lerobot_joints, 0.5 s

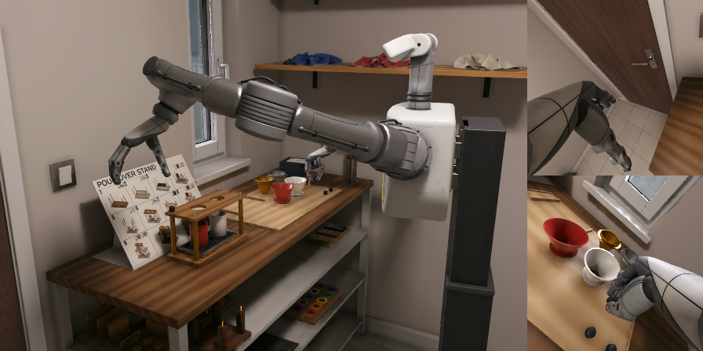R joints -10 68 10 100 64 -57 8, 503 -671 939, 0 0 -100, 100 -8 0, 10, tips 16 36 134, 25 62 135, 6 63 135, -11 46 61. L joints 97 77 -81 85 -107 87 -107, 676 407 1230, 0 0 -100, -71 -71 0, 104, tips 9 10 133, 25 -112 135, 7 -113 135, -11 -113 131. Torso joints 782. Base. Camera -7 1433 1564, 32 -91 -27, -94 -33 -1
{"right_j1.pos": -9.6, "right_j2.pos": 67.9, "right_j3.pos": 10.1, "right_j4.pos": 99.6, "right_j5.pos": 63.8, "right_j6.pos": -57.0, "right_j7.pos": 8.0, "right_grip.pos": 10, "right_thumb_x.pos": 16.2, "right_thumb_y.pos": 36.0, "right_thumb_z.pos": 134.1, "right_index_x.pos": 25.3, "right_index_y.pos": 61.9, "right_index_z.pos": 135.3, "right_middle_x.pos": 6.5, "right_middle_y.pos": 62.7, "right_middle_z.pos": 135.4, "right_ring_x.pos": -10.6, "right_ring_y.pos": 45.9, "right_ring_z.pos": 60.6, "left_j1.pos": 97.2, "left_j2.pos": 77.4, "left_j3.pos": -80.6, "left_j4.pos": 85.4, "left_j5.pos": -107.3, "left_j6.pos": 86.9, "left_j7.pos": -107.5, "left_grip.pos": 100, "left_thumb_x.pos": 8.8, "left_thumb_y.pos": 9.9, "left_thumb_z.pos": 133.1, "left_index_x.pos": 24.9, "left_index_y.pos": -112.5, "left_index_z.pos": 134.8, "left_middle_x.pos": 6.5, "left_middle_y.pos": -112.6, "left_middle_z.pos": 135.3, "left_ring_x.pos": -11.4, "left_ring_y.pos": -113.1, "left_ring_z.pos": 131.3, "t1.pos": 782.1, "forward.pos": 0.0, "left.pos": 0.0, "turn_left.pos": 0.0}

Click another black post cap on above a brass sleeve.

{"right_j1.pos": -6.1, "right_j2.pos": 72.4, "right_j3.pos": 10.1, "right_j4.pos": 113.9, "right_j5.pos": 62.8, "right_j6.pos": -65.9, "right_j7.pos": 21.4, "right_grip.pos": 0, "right_thumb_x.pos": 16.2, "right_thumb_y.pos": 50.3, "right_thumb_z.pos": 129.0, "right_index_x.pos": 24.4, "right_index_y.pos": 54.9, "right_index_z.pos": 133.3, "right_middle_x.pos": 6.5, "right_middle_y.pos": 55.7, "right_middle_z.pos": 132.4, "right_ring_x.pos": -11.6, "right_ring_y.pos": 46.5, "right_ring_z.pos": 60.1, "left_j1.pos": 97.2, "left_j2.pos": 77.4, "left_j3.pos": -80.6, "left_j4.pos": 85.3, "left_j5.pos": -107.3, "left_j6.pos": 86.8, "left_j7.pos": -107.5, "left_grip.pos": 100, "left_thumb_x.pos": 8.8, "left_thumb_y.pos": 9.9, "left_thumb_z.pos": 133.1, "left_index_x.pos": 24.9, "left_index_y.pos": -112.5, "left_index_z.pos": 134.8, "left_middle_x.pos": 6.5, "left_middle_y.pos": -112.6, "left_middle_z.pos": 135.3, "left_ring_x.pos": -11.4, "left_ring_y.pos": -113.2, "left_ring_z.pos": 131.3, "t1.pos": 782.0, "forward.pos": 0.0, "left.pos": -0.1, "turn_left.pos": 0.0}
